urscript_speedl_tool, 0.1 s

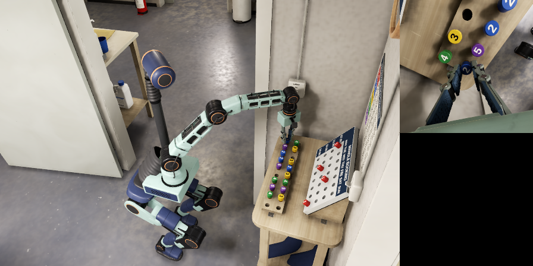R 327 1279 1280, 2 100 1, -92 2 -39, 24. Base. Camera 2115, -7 68 73, 100 10 0

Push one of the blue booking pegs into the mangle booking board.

speedl(in_tool([0.017, -0.001, -0.147, 0.25, 0.23, 0.00]), a=5)
rq_move(254)
set_base([0.000, 0.000, 0.00])
